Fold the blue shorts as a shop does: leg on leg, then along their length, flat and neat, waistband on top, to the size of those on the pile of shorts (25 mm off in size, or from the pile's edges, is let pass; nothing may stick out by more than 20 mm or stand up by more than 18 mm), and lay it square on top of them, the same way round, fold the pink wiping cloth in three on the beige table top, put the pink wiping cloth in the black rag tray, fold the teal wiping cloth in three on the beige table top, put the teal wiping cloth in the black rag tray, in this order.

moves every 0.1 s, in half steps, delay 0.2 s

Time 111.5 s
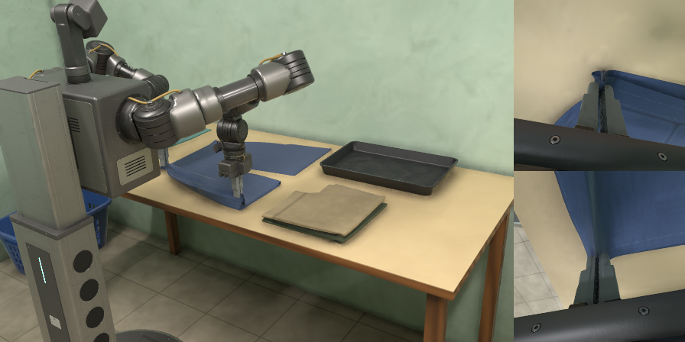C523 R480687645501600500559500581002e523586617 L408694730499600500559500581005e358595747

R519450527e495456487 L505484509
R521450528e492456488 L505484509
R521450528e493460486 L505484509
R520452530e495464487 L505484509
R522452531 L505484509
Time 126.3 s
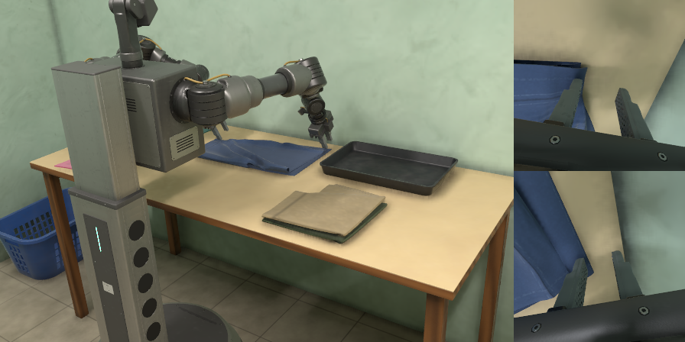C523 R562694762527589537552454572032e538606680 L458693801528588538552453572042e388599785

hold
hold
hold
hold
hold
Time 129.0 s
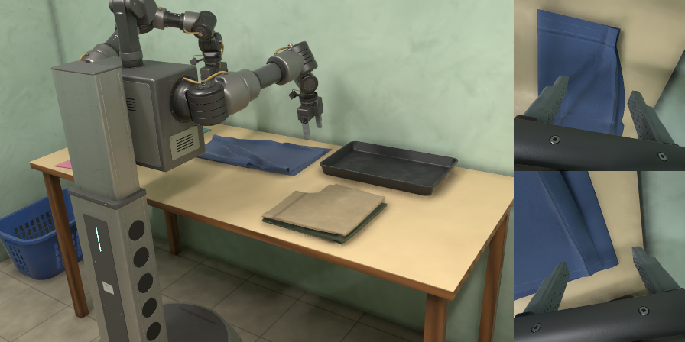C523 R548681757512598517557479579078e531596687 L457646780502600502559497581077e396562771

R493514497497500501500 L503476477497500501500e504472480
R493512497499500502503 L501482481
L500490489
hold
hold
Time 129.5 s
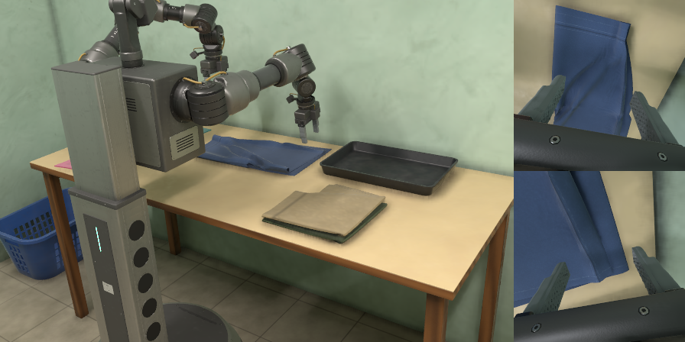C523 R545685756510598515558482580081e530598687 L458640774501600500559499581080e397556767

hold
hold
hold
R502502496494500504487
R503506493489500506471
R502510490485500509500
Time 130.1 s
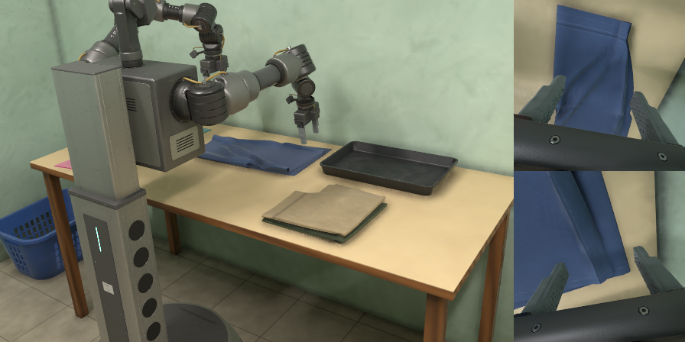C523 R545685756510599514558483580076e529598688 L458640774501600500559499581080e397556767

R502510490485500509479
R502512490487500510500
R502514490490500509493
R503518493491502505500
R502518494494500504497
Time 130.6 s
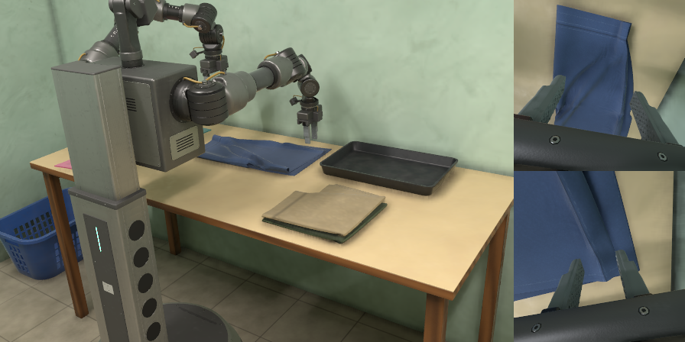C523 R546689753501600502559498581033e521603696 L458640774501600500559499581080e397556767

R502520496
R502518494
R502518496
R502518496
R501516498
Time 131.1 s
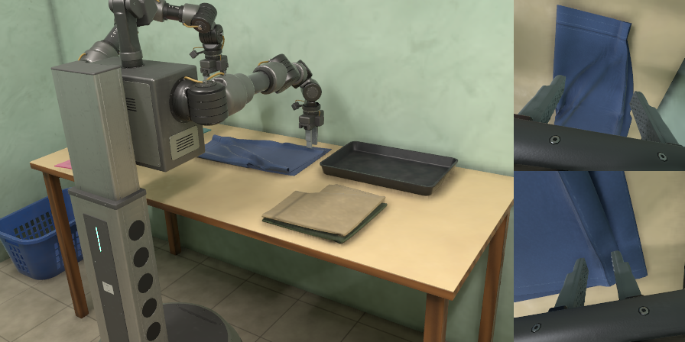C523 R547693752500600500559500581030e518608698 L458640774501600500559499581080e397556767

R501512498
R500506500
hold
R500500500
hold
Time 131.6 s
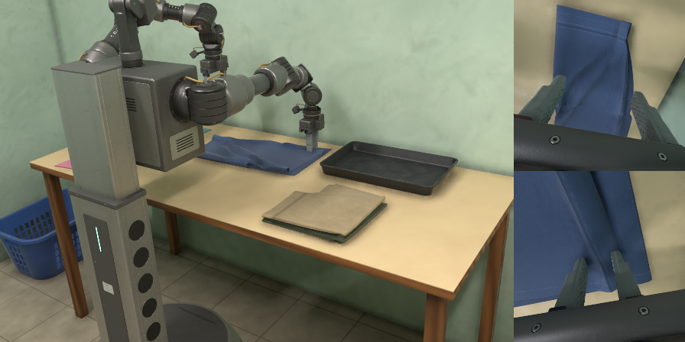C523 R547696752500600500559500581030e517610698 L458640774501600500559499581080e397556767

hold
R500500500
hold
R500502500
hold
R500504500
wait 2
R500502500
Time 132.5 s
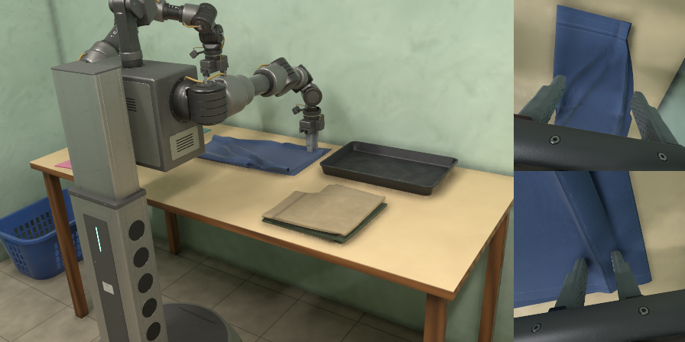C523 R547696752500600500559500581030e517610698 L458640774501600500559499581080e397556767

hold
R498504499
hold
hold
R500500500500502500497
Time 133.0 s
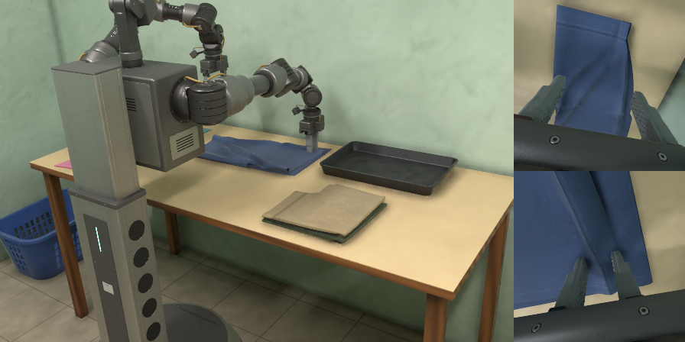C523 R547697752500600500559500581030e517611698 L458640774501600500559499581080e397556767

R500500500500502500496
R500500500500500500509
hold
hold
R500500500500500500492
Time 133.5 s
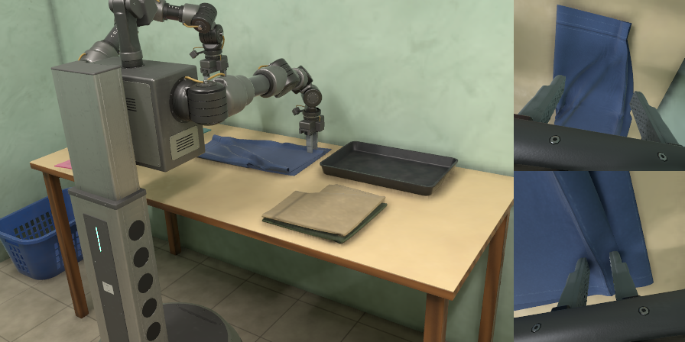C523 R547697752500600500559500581029e517611698 L458640774501600500559499581080e397556767

hold
R500502500
hold
R500502500500500500493
R500502500
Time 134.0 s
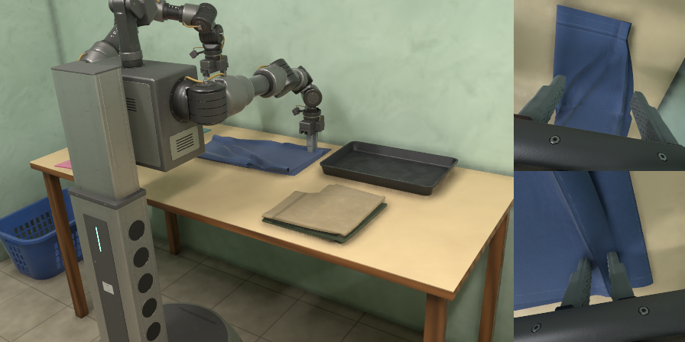C523 R547698752500600500559500581021e517611698 L458640774501600500559499581080e397556767

hold
R498502499
R498502499500500500495
hold
hold
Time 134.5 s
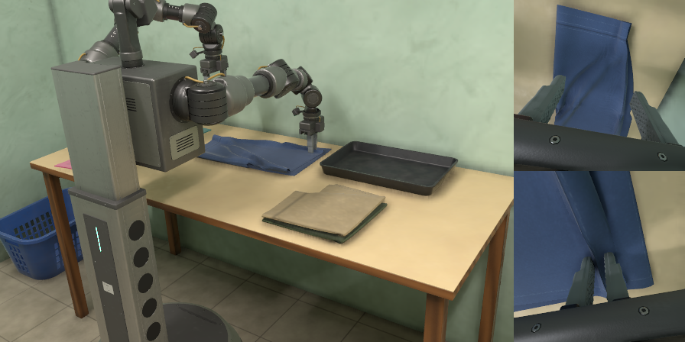C523 R547698752500600500559500581009e517612698 L458640774501600500559499581080e397556767

hold
R501502498500500500495
hold
hold
hold
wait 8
